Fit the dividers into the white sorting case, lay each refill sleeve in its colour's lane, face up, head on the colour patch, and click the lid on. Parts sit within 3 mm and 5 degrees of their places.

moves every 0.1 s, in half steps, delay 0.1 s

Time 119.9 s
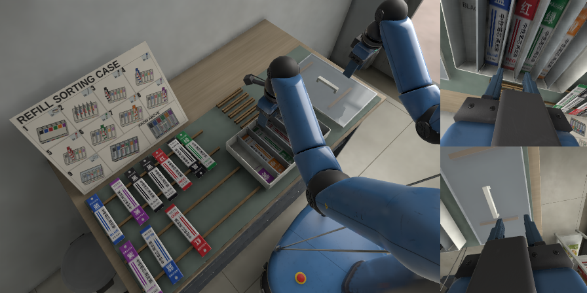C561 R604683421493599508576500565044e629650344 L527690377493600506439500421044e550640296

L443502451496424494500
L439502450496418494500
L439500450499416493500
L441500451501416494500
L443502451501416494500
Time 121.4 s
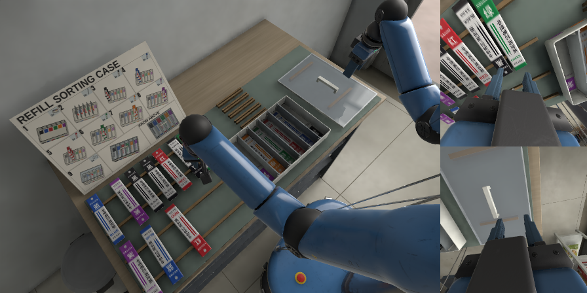C561 R604683421493599508576500565044e629650344 L476691337498599513599500517044e536645277

L442500458506424502500
L449500463506434502500
L462500473503452503500
L477500482501470503500
L491500492501486503500
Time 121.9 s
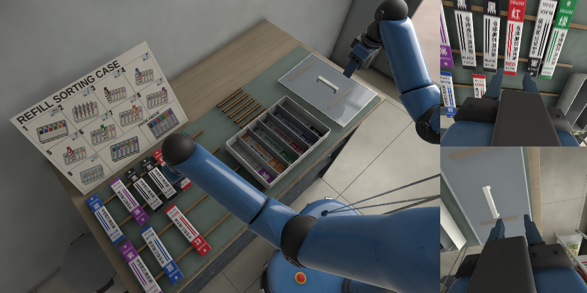C561 R604683421493599508576500565044e629650344 L464691328489599513576500565044e535645274

hold
L500500500
hold
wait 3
L500514500
L502530501
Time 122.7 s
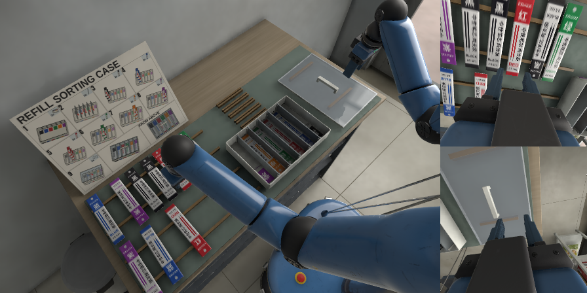C561 R604683421493599508576500565044e629650344 L463692328488598513575500566044e535645274

L503540499
L501540498
L500530500
L500518500
L500508500500500500500
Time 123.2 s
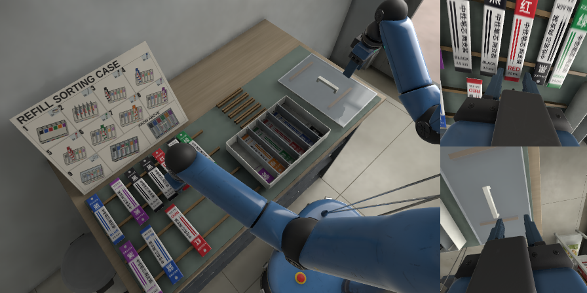C561 R604683421493599508576500565044e629650344 L464701328488598513575500566044e535645273

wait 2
L500498500500500500460
L500498500500500500460
L500498500500500500460
hold
L500500500500500500466
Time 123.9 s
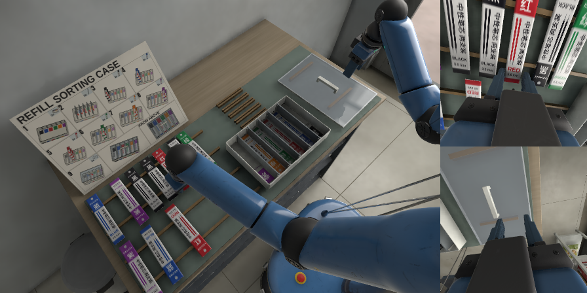C561 R604683421493599508576500565044e629650344 L464702328488598513575500566033e535645273

hold
hold
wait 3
L502478501
L504458502500504500500
L513446510500518500500
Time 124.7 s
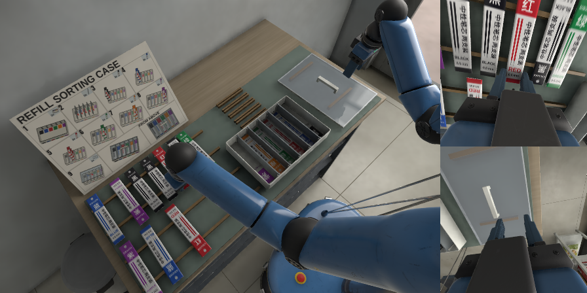C561 R604683421493599508576500565044e629650344 L464697328488598513576500565033e535645273

L525444522500534500500
L541462537498556499500
L556486548498574499500
L562498553499582497500
L564502554499584497500
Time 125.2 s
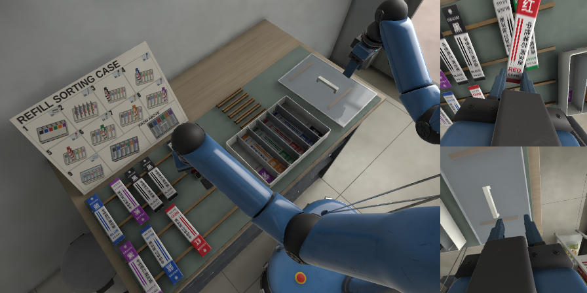C561 R604683421493599508576500565044e629650344 L476689339497599516599500514033e537645277

L564502554500586500500
L565500552500586500500
L566498550500586500500
L564500549500586500500
L563502551500584500500
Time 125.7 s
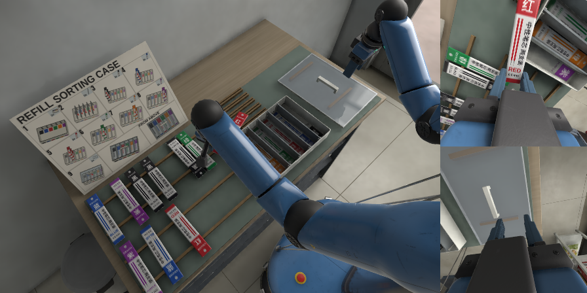C561 R604683421493599508576500565044e629650344 L494690353510599512577500436033e538643284

L561500550500584500500
L562500548499586502500
L561498550499586502500
L561500550500586500500
L561500550500586500500
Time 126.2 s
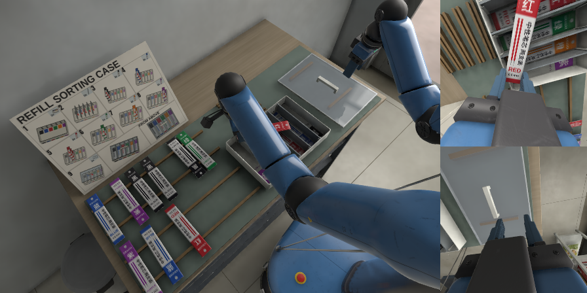C561 R604683421493599508576500565044e629650344 L511690367514599500505500400033e539638296

L561500550502586501500
L559498549502584501500
L553498544502578501500
L546500539502568501500
L533500529500550500500
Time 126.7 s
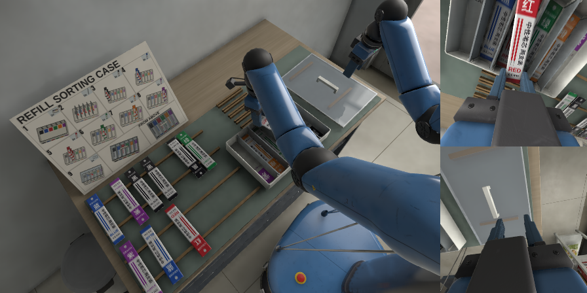C561 R604683421493599508576500565044e629650344 L527690380510599491435500424033e544632309

L521498518500530500500
L509498508501514498500
hold
hold
L500500500
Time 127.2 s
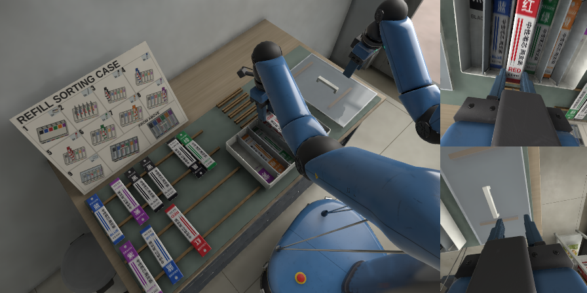C561 R604683421493599508576500565044e629650344 L529690383509599490424500435033e545630311

hold
hold
hold
L503502497508500508500
L505506493516500513500
L507508490519500517500
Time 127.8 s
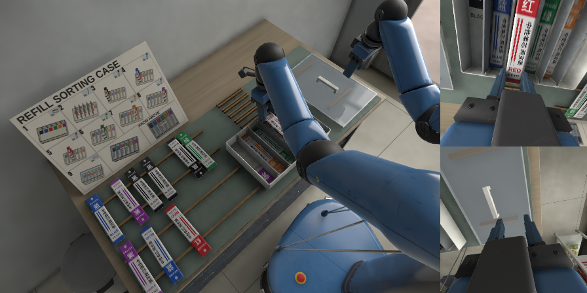C561 R604684421493600507576500565044e629650344 L530691382504600496424500434033e547633307

L508508491519500517500
L507508494512500512500
L502508496507500505500
L500506500502500501500
L500504500500500500514
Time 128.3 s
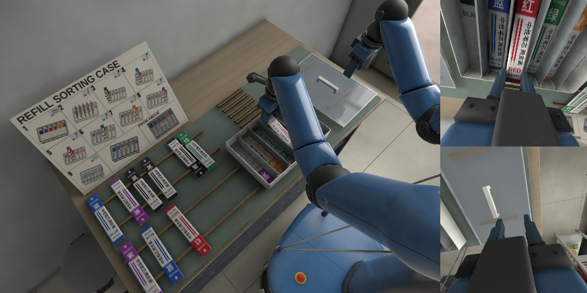C561 R604683421493599508576500565044e629650344 L531693381495600506424500434033e551639299

L500500500500500500511
hold
hold
hold
hold
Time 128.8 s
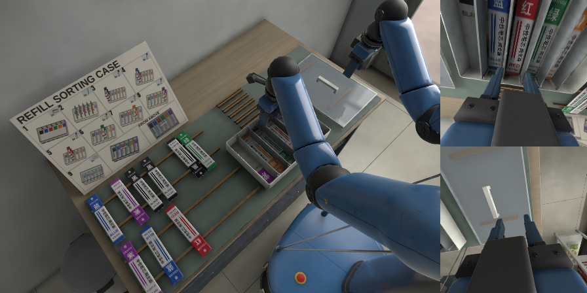C561 R604683421493599508576500565044e629650344 L531693381495600506424500434046e551639299

hold
hold
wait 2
L499488497500496500500
L496480489498490499500
L485486470498476499500
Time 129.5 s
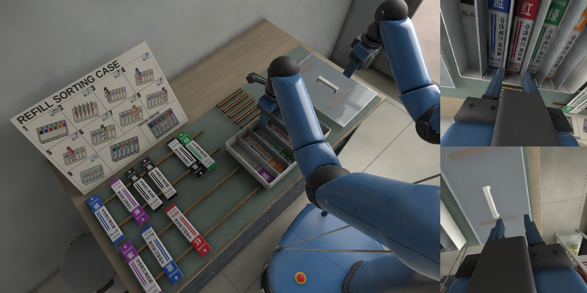C561 R604683421493599508576500565044e629650344 L531691380495600505426500433044e551639299

L476496450499458497500
L465500430498438495500
L458502415496424494500
L455502407496420494500
L453502406498416495500
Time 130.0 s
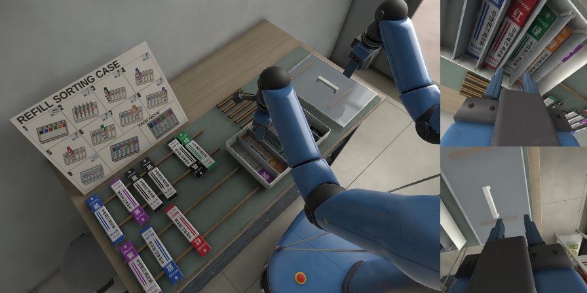C561 R604683421493599507576500565044e629650344 L522690363498600501471501404044e549645285

L452502405499414493500
L452502405499416493500
L453500406501416494500
L453500406502414494500
L453502406502414494500
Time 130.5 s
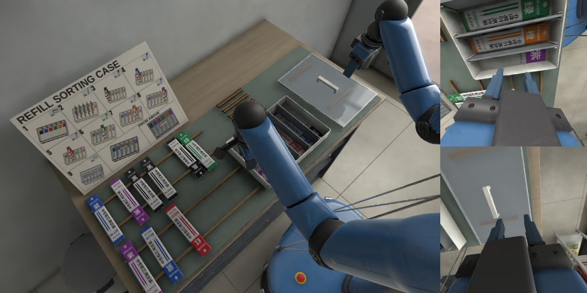C561 R604683421493599507576500565044e629650344 L509691336503600503550501414044e551649268

L451502407503416497500
L450502409503416497500
L450502409503416497500
L450500409505416498500
L449502406506414501500
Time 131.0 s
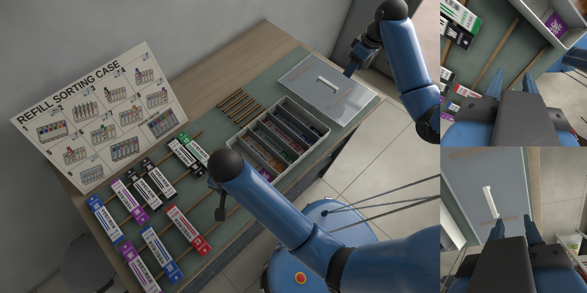C561 R604683421493599507576500565044e629650344 L496691310503599510597500478044e557650257

L447502405506414502500
L447500410504418502500
L452500419504426502500
L458502430503436503500
L469502450500454504500
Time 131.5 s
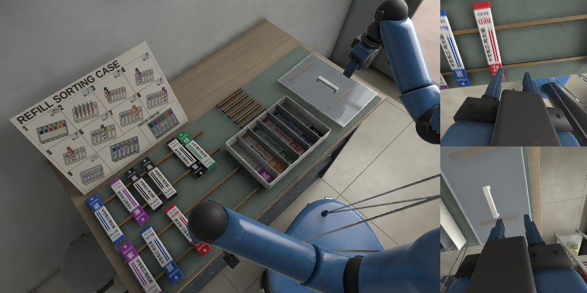C561 R604683421493599508576500565044e629650344 L482691286492599514585499552044e562650255

L483500469499472502500
L491500485499488502500
hold
hold
hold
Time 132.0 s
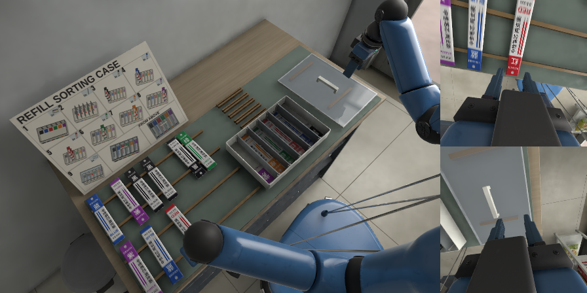C561 R604683421493599508576500565044e629650344 L479692280488598513575500567044e562650255

hold
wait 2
L501514498
L501530498
L501538498
L501540498
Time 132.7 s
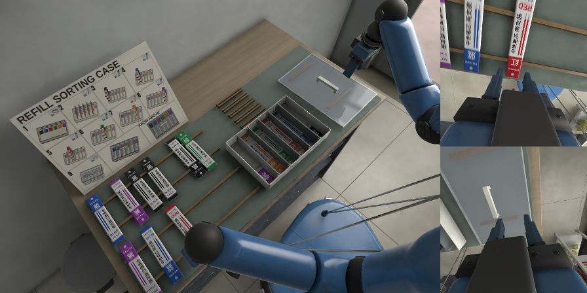C561 R604683421493599508576500565044e629650344 L479698280488599513575500566044e563650255

L501530498
L500518500
hold
hold
L500500500500500500460
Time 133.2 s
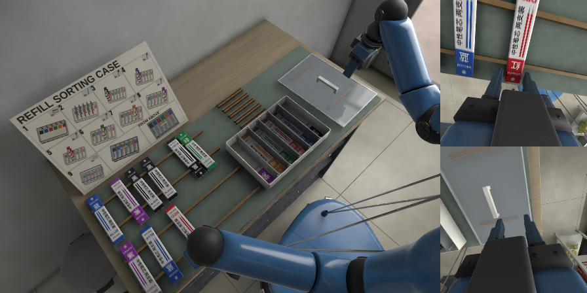C561 R604683421493599508576500565044e629650344 L479702280488598513575500567044e563650255

L500500500500500500460
L500500500500500500460
L500498500500500500460
L500498500500500500490
L500500500500500500490
L500500500500500500490
hold
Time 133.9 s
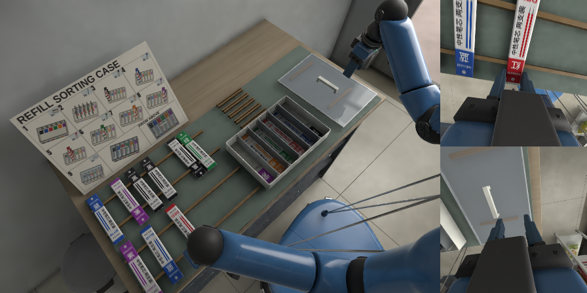C561 R604683421493599508576500565044e629650344 L479702280488598513575500567033e563650255

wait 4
L502480501
L507458505
L522446520
L540446539
L563464560
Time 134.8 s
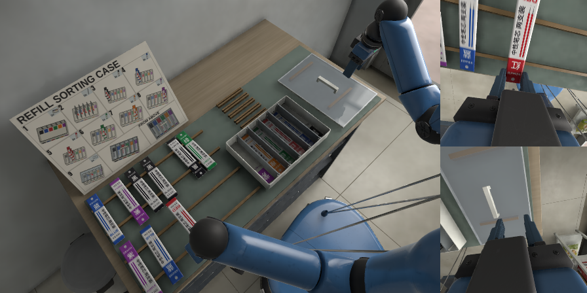C561 R604683421493599508576500565044e629650344 L484691285488598513575501567033e565650254

L580486578499500497500
L585498585
L587502585501502498500
L589502586
L587502585
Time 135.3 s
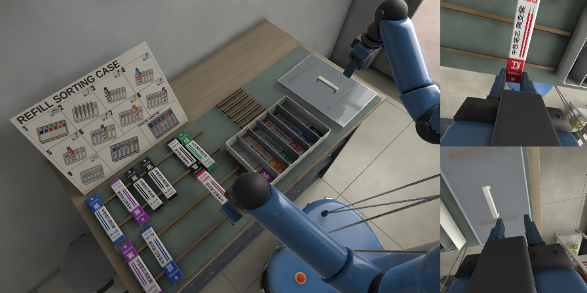C561 R604683421493599508576500565044e629650344 L507689307488599511575501566033e570649247

L587502585502500496500
L589502586
L588502588499502497500
L587502585
L589502586
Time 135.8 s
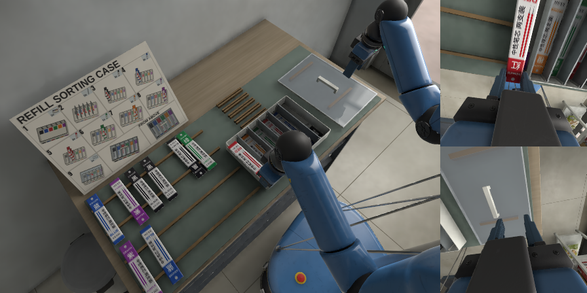C561 R604683421493599508576500565044e629650344 L531690331489599510575501566033e562650251

L589502586
L584500584502500496500
L578500577500502496500
L560500558
L538500538
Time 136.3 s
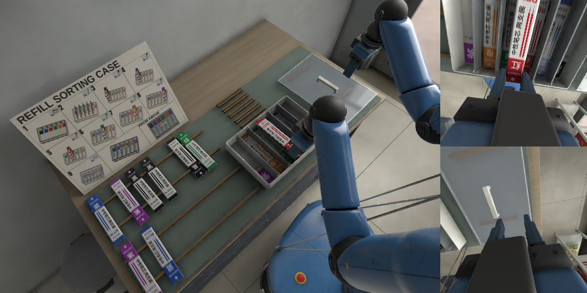C561 R604683421493599508576500565044e629650344 L552690351491599510576501565033e560650267

L518500519
hold
L500500500
hold
hold
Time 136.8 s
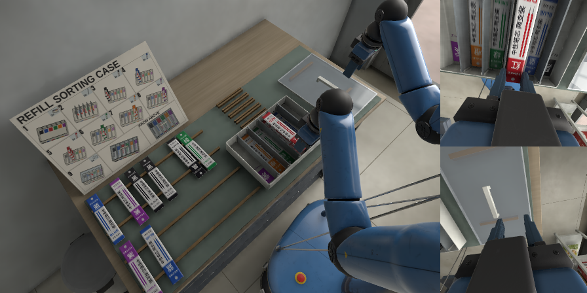C561 R604683421493599508576500565044e629650344 L555690354491599510576500565033e560649270

hold
hold
L497502501493500495500
L496506505486500487500
L495508507482500486500
L495508507484500487500
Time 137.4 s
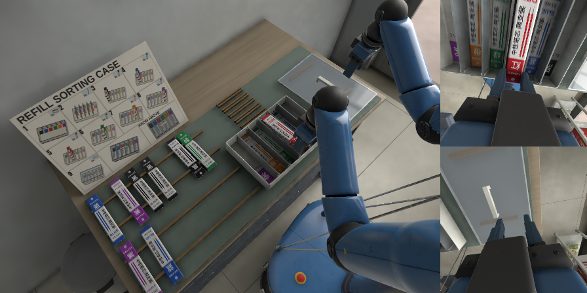C561 R604683421493599508576500565044e629650344 L554691354497600503576500565033e559648275

L497508503491500492500
L498508499
L500504500
L500500500500500500514
L500500500500500500511
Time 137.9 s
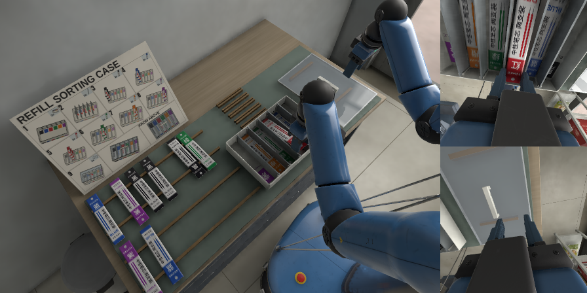C561 R604683421493599508576500565044e629650344 L553693355502600497576500565033e558648278

hold
hold
hold
hold
hold
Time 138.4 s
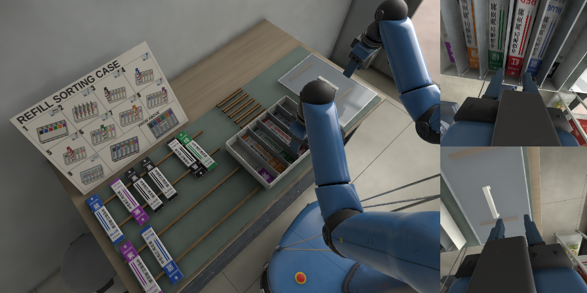C561 R604683421493599508576500565044e629650344 L553693355502600497576500565044e558648278

hold
hold
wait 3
L496488498500496500500
L491480496500490500500
L473486491500476500500
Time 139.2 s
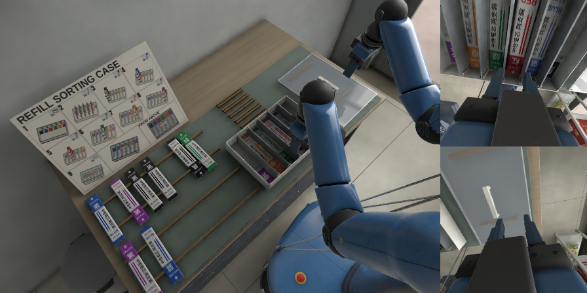C561 R604683421493599508576500565044e629650344 L553692355502600497574500567044e558648278

L452496484500458500500
L431500477500440500500
L417500471500426500500
L409500468499418502500
L408502467499416502500
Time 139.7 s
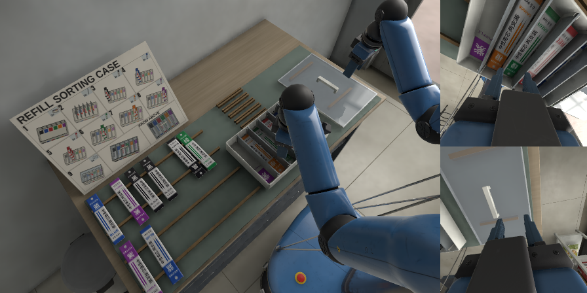C561 R604683421493599508576500565044e629650344 L536690349504600499530500595044e554648274

L408502467501416503500
L408500467501416503500
L408500467499416502500
L407500469497418501500
L405500468499416502500
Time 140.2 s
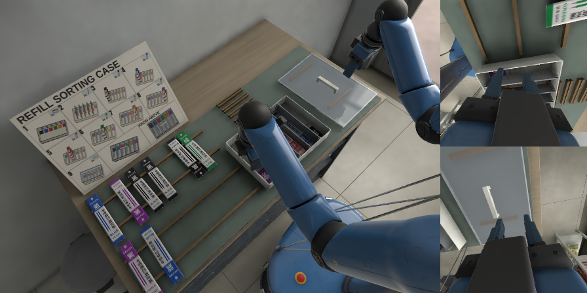C561 R604683421493599508576500565044e629650344 L510691340503600501451500587044e549648273

L406500466498416504500
L406502466497416503500
L405500468497416501500
L408500467499416502500
L408500467499416502500
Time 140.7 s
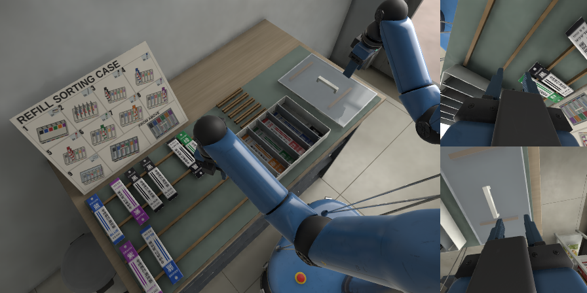C561 R604683421493599508576500565044e629650344 L483691331501600501403501524044e538646276

L406500466499416502500
L408500467497418501500
L419500472497426501500
L431500477499438502500
L451500483499456502500
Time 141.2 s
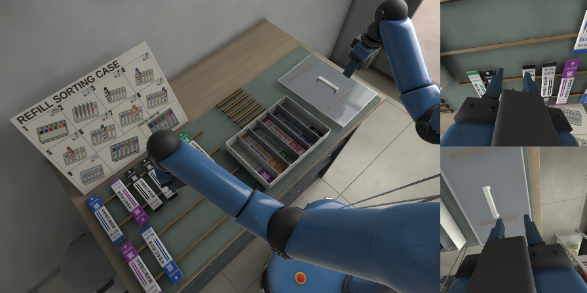C561 R604683421493599508576500565044e629650344 L459692322501600500413500451044e524640278

L470498489500474500500
L487498494500488500500
hold
hold
hold
